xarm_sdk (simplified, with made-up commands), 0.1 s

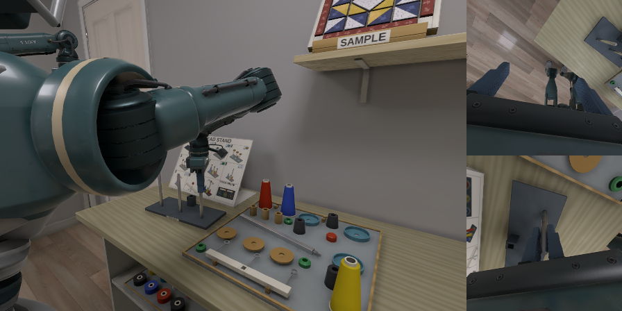R 493 -166 931, 1 0 -100, -98 -18 -1, 12. L 494 308 1231, 0 0 -100, 0 -100 0, 110. Base. Camera -224 -430 1217, 96 20 -22, 20 -98 -1
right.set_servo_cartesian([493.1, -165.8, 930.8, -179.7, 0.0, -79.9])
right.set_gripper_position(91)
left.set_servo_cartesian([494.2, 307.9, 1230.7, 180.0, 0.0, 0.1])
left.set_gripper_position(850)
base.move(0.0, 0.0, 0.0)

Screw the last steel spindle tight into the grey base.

right.set_servo_cartesian([491.9, -165.2, 930.1, -179.8, 0.7, -107.5])
right.set_gripper_position(0)
left.set_servo_cartesian([494.1, 307.8, 1230.9, 180.0, 0.0, 0.1])
